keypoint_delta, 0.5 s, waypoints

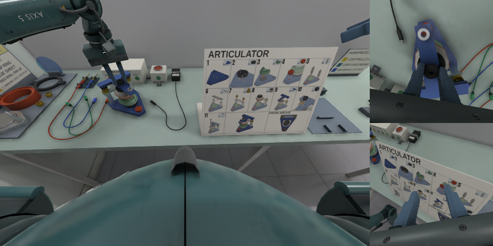R 351 85 308, -45 71 54, 77 0 64, 44. L -244 264 411, 0 100 1, -91 0 -41, 25. Base. Head 0 52. Camera 403, 0 79 61, 100 0 0

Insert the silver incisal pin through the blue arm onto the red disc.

R501501500499499499498499500 L500500500491499534509500467 B500500500
